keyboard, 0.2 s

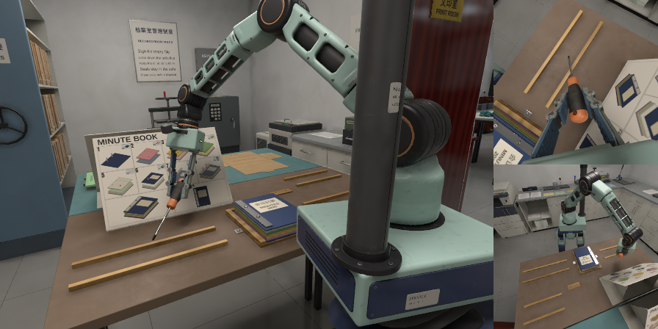R -211 287 777, -17 94 -31, -96 -8 28, 32. Base. Camera 411, -1 27 96, 100 3 0

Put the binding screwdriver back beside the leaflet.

> a26 f15 s3 k7 e12 j2 x32
